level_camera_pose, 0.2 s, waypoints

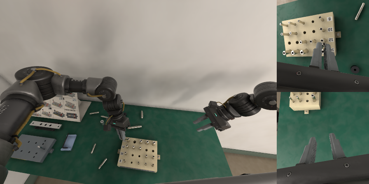R 305 516 245, -57 82 -5, -8 0 100, 30. L -85 573 210, 16 89 -42, -85 34 40, 7. Base. Camera 726, 0 73 68, 100 0 0
R576629311443582495492500600030 L479643303516589458415534540007 B500500500

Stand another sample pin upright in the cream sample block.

L490648283486576436402501522000
